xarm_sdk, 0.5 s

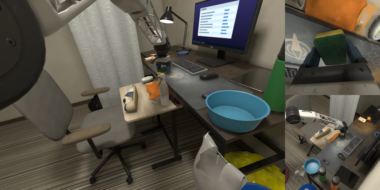R 640 944 157, 0 0 -100, -51 86 0, 78. Camera 318 62 501, 12 86 -49, 96 -23 -16
arm.set_servo_cartesian([639.6, 944.4, 157.3, 179.8, -0.1, -149.4])
arm.set_gripper_position(705)

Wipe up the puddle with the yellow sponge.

arm.set_gripper_position(633)
